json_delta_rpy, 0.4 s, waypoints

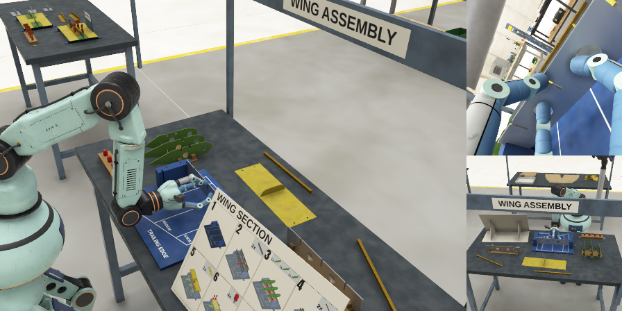R 476 -199 89, 100 1 -1, -1 0 -100, 38, tips 0 -4 144, 34 18 145, -34 19 145. Base. Camera -25 -1228 939, 42 72 -54, 86 -50 1

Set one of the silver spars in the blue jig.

{"arm": {"position": {"x": 0.0, "y": -0.1, "z": -12.7}, "grip": 0.16, "thumb": {"thumb_x": 0.0, "thumb_y": 13.7, "thumb_z": -8.9}, "index": {"index_x": -21.8, "index_y": -10.7, "index_z": -7.1}, "middle": {"middle_x": 21.2, "middle_y": -11.0, "middle_z": -7.1}}}
